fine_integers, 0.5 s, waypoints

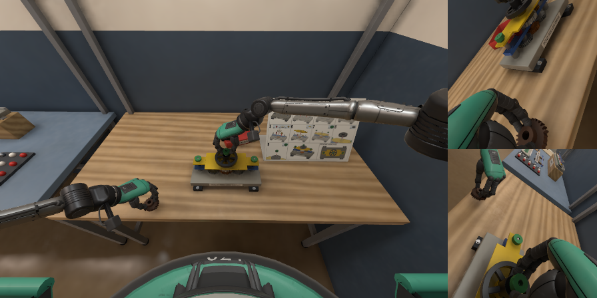R 464 -9 174, -1 -1 -100, 19 98 -1, 20, tips 15 29 124, 24 63 126, 7 64 125, -10 41 57, -22 41 52. L 310 277 63, 0 0 -100, -81 59 0, 20, tips 15 -27 125, 24 -62 125, 7 -63 126, -10 -43 56, -22 -41 51. Base. Head 0 47. Camera 89 0 606, 66 0 -75, 0 -100 0
46394,-911,17375,-3022,-31225,184,1968,1486,2868,12392,2410,6272,12561,657,6400,12516,-964,4148,5664,-2166,4130,5156,31003,27663,6318,-14252,27957,24,2015,1549,-2733,12462,2416,-6235,12505,651,-6260,12604,-999,-4319,5572,-2203,-4147,5079,0,0,0,5,8212

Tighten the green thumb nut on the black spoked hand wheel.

46421,-977,17296,-12500,-28786,92,484,1701,4471,11907,2222,5341,12260,576,5650,12182,-1064,4362,5541,-2121,4094,5168,31031,27687,6310,-14250,27964,34,542,1603,-4115,12092,2305,-5637,12318,576,-5561,12270,-1010,-4342,5560,-2172,-4146,5071,6,-2,-5,6,8188
